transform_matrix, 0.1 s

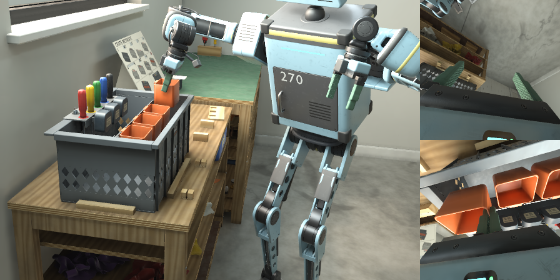R 463 -367 291, 14 -26 -96, 87 49 -1, 2. L 368 249 364, 16 -13 -98, 63 78 0, 110. Base. Camera 1611 726 703, -74 -57 -36, -62 78 5
right matrix: -0.470 0.872 0.140 0.463 0.832 0.490 -0.261 -0.367 -0.296 -0.006 -0.955 0.291; gripper: 0.002
left matrix: -0.764 0.625 0.161 0.368 0.612 0.780 -0.128 0.249 -0.206 0.001 -0.979 0.364; gripper: 0.110
base: 0.000 0.000 0.000

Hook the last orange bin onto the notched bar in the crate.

right matrix: -0.477 0.867 0.143 0.465 0.827 0.498 -0.260 -0.370 -0.296 -0.006 -0.955 0.264; gripper: 0.000
left matrix: -0.764 0.625 0.161 0.368 0.612 0.780 -0.128 0.249 -0.206 0.001 -0.979 0.365
